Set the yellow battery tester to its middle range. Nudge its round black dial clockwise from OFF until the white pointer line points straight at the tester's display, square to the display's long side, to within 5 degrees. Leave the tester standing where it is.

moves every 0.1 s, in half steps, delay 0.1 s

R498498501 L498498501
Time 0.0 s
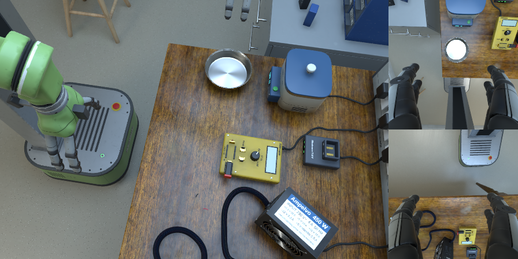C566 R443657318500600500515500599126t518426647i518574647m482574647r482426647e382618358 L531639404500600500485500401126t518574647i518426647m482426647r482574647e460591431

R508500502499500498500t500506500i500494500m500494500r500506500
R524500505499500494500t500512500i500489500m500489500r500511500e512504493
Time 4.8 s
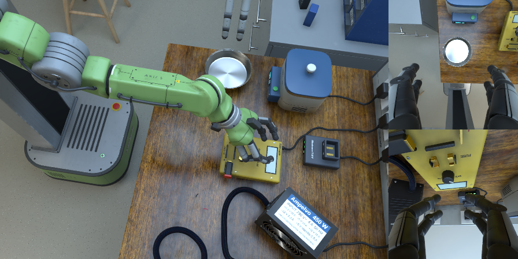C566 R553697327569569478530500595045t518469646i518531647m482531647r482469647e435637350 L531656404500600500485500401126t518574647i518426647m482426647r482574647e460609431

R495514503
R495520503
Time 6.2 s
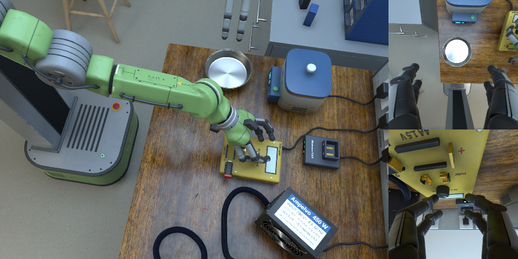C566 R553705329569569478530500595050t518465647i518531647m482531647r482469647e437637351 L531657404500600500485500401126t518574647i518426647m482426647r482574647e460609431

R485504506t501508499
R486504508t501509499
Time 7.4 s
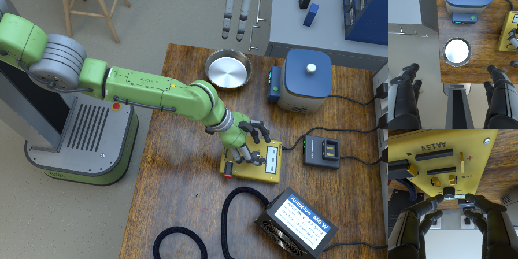C566 R550704327569569478530500595042t519472646i518531647m482531647r482469647e432639350 L531657404500600500485500401126t518574647i518426647m482426647r482574647e460609431

hold
R497482502
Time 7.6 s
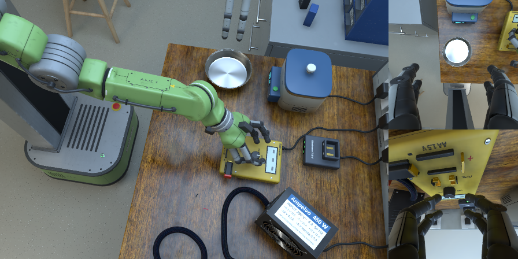C566 R550704327569569478530500595045t519470646i518531647m482531647r482469647e432639350 L531657404500600500485500401126t518574647i518426647m482426647r482574647e460609431

R494464501t500497501i500503500m500503500r500497500
R485442502t500492501i500509500m500509500r500491500
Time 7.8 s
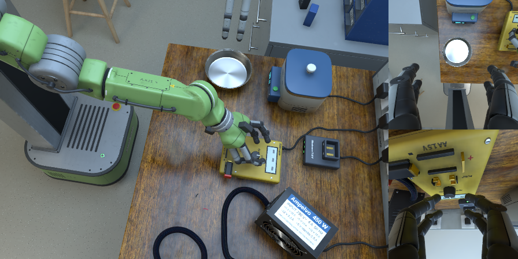C566 R550703327569569478530500595045t519469646i518531647m482531647r482469647e432640350 L531657404500600500485500401126t518574647i518426647m482426647r482574647e460609431

R473426505t500487500i500514500m500514500r500486500
R455420506t500483500i500517500m500517500r500483500
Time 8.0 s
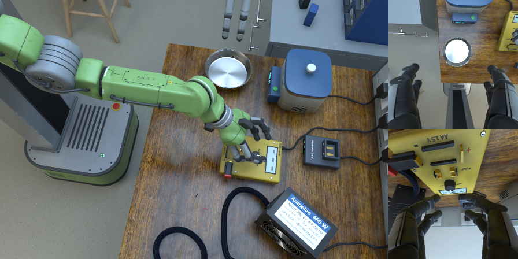C566 R548695328569569478530500595055t519464647i518535647m482535647r482465647e427642351 L531657404500600500485500401126t518574647i518426647m482426647r482574647e460609431

R439424506t500482500i500519500m500519500r500482500
R425434507t500482500i500519500m500519500r500481500
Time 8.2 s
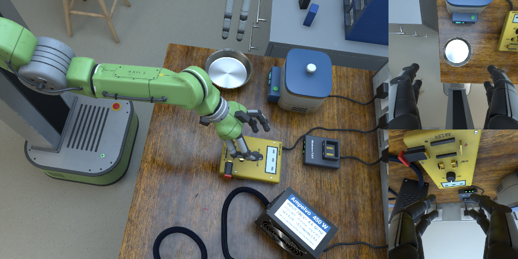C566 R544689328569569478530500595070t519457647i518543647m482543647r482457647e424643351 L531657404500600500485500401126t518574647i518426647m482426647r482574647e460609431

R416446508t500482499i500519499m500519499r500481499
R415460509t500482499i500518499m500518499r500481499
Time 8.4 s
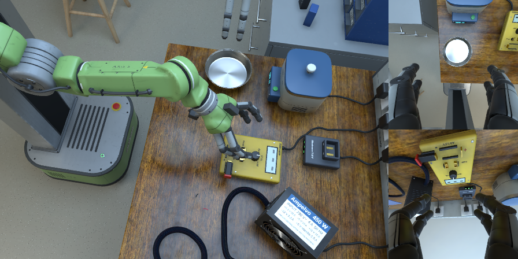C566 R536681329569569478530500595093t519445647i518554647m482554647r482446647e417646352 L531657404500600500485500401126t518574647i518426647m482426647r482574647e460609431

R418468507i500514499m500514499r500486499
R436478506t500493500
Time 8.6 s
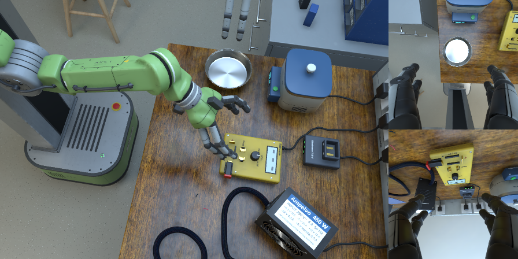C566 R525676330569569478530500595122t519430646i518569647m482569647r482431647e405648353 L531657404500600500485500401126t518574647i518426647m482426647r482574647e460609431

R456488505i500503500m500503500
R478496502
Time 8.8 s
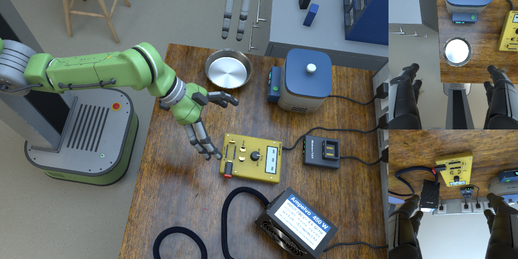C566 R520674330569569478530500595126t519427646i518574646m482574646r482427646e402649354 L531657404500600500485500401126t518574647i518426647m482426647r482574647e460609431

hold
R498498501
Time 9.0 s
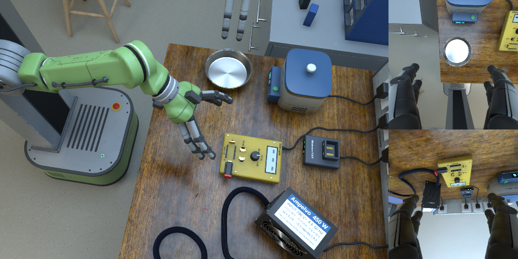C566 R517674331569569478530500595126t519426646i518574646m482574646r482426646e400649354 L531657404500600500485500401126t518574647i518426647m482426647r482574647e460609431

hold
hold
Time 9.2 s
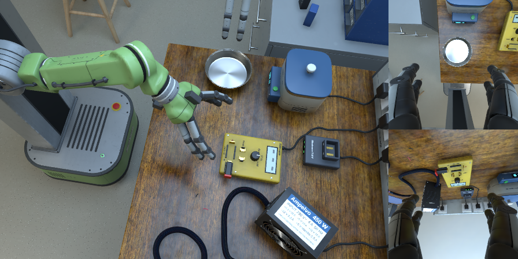C566 R517674331569569478530500595126t519426646i518574646m482574646r482426646e400649354 L531657404500600500485500401126t518574647i518426647m482426647r482574647e460609431

hold
hold
hold
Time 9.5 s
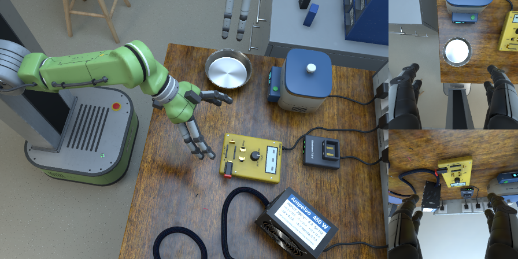C566 R517674331569569478530500595126t519426646i518574646m482574646r482426646e400649354 L531657404500600500485500401126t518574647i518426647m482426647r482574647e460609431

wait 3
R497498502
hold
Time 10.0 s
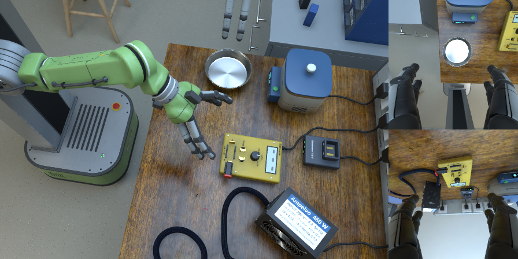C566 R517674331569569478530500595126t519426646i518574646m482574646r482426646e400649354 L531657404500600500485500401126t518574647i518426647m482426647r482574647e460609431

hold
hold
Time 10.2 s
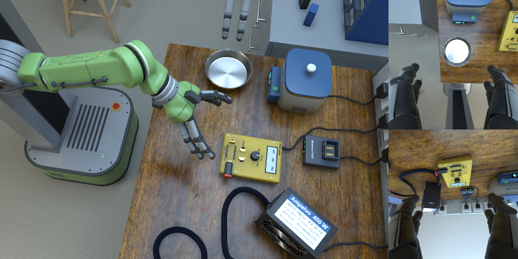C566 R517674331569569478530500595126t519426646i518574646m482574646r482426646e400649354 L531657404500600500485500401126t518574647i518426647m482426647r482574647e460609431

hold
hold
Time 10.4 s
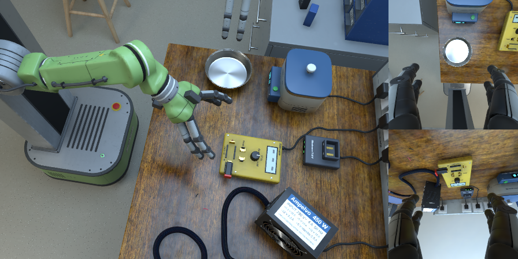C566 R517674331569569478530500595126t519426646i518574646m482574646r482426646e400649354 L531657404500600500485500401126t518574647i518426647m482426647r482574647e460609431

hold
hold
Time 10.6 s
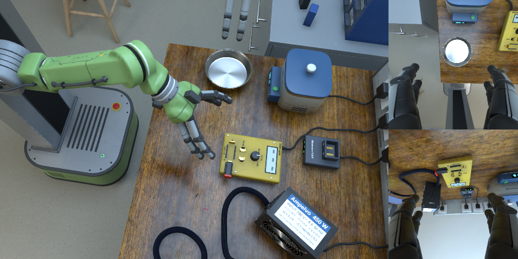C566 R517674331569569478530500595126t519426646i518574646m482574646r482426646e400649354 L531657404500600500485500401126t518574647i518426647m482426647r482574647e460609431

hold
hold
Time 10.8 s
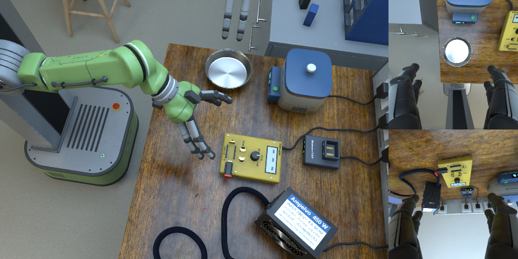C566 R517674331569569478530500595126t519426646i518574646m482574646r482426646e400649354 L531657404500600500485500401126t518574647i518426647m482426647r482574647e460609431

done
